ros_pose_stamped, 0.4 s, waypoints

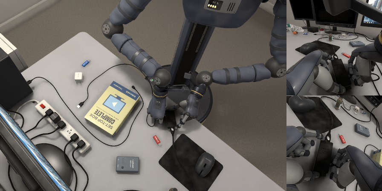R 411 -136 2, -17 17 -97, 97 -14 -19, 0, tips 16 36 107, 21 55 107, 7 45 63, -10 43 56, -22 42 51. L 423 -77 24, 31 -59 -74, -95 -24 -21, 61, tips 15 5 124, 15 -97 125, 7 -45 63, -10 -43 56, -22 -42 51. Base. Camera 880 -230 1028, -48 0 -88, -14 99 7
right_pose: {position: {x: 0.4110, y: -0.1364, z: 0.0017}, orientation: {x: -0.754, y: -0.645, z: 0.007, w: 0.120}}
right_gripper: {position: 0.0000}
right_thumb: {thumb_x: 0.0164, thumb_y: 0.0362, thumb_z: 0.1068}
right_index: {index_x: 0.0211, index_y: 0.0549, index_z: 0.1075}
right_middle: {middle_x: 0.0066, middle_y: 0.0446, middle_z: 0.0626}
right_ring: {ring_x: -0.0099, ring_y: 0.0432, ring_z: 0.0558}
right_little: {little_x: -0.0219, little_y: 0.0418, little_z: 0.0508}
left_pose: {position: {x: 0.4229, y: -0.0773, z: 0.0241}, orientation: {x: 0.715, y: -0.599, z: 0.334, w: 0.136}}
left_gripper: {position: 0.0608}
left_thumb: {thumb_x: 0.0154, thumb_y: 0.0046, thumb_z: 0.1242}
left_index: {index_x: 0.0150, index_y: -0.0972, index_z: 0.1250}
left_middle: {middle_x: 0.0066, middle_y: -0.0453, middle_z: 0.0628}
left_ring: {ring_x: -0.0099, ring_y: -0.0429, ring_z: 0.0558}
left_little: {little_x: -0.0220, little_y: -0.0419, little_z: 0.0510}
base: {forward: 0.0000, left: 0.0000, turn_left: 0.000}

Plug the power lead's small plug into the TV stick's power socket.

right_pose: {position: {x: 0.4110, y: -0.1359, z: 0.0016}, orientation: {x: -0.755, y: -0.645, z: 0.011, w: 0.118}}
right_gripper: {position: 0.0004}
right_thumb: {thumb_x: 0.0188, thumb_y: 0.0490, thumb_z: 0.0996}
right_index: {index_x: 0.0208, index_y: 0.0446, index_z: 0.1013}
right_middle: {middle_x: 0.0066, middle_y: 0.0444, middle_z: 0.0627}
right_ring: {ring_x: -0.0101, ring_y: 0.0434, ring_z: 0.0557}
right_little: {little_x: -0.0215, little_y: 0.0418, little_z: 0.0508}
left_pose: {position: {x: 0.4232, y: -0.0779, z: 0.0228}, orientation: {x: 0.713, y: -0.601, z: 0.335, w: 0.133}}
left_gripper: {position: 0.0464}
left_thumb: {thumb_x: 0.0126, thumb_y: -0.0294, thumb_z: 0.1243}
left_index: {index_x: 0.0168, index_y: -0.0652, index_z: 0.1250}
left_middle: {middle_x: 0.0066, middle_y: -0.0454, middle_z: 0.0628}
left_ring: {ring_x: -0.0100, ring_y: -0.0430, ring_z: 0.0555}
left_little: {little_x: -0.0216, little_y: -0.0420, little_z: 0.0511}
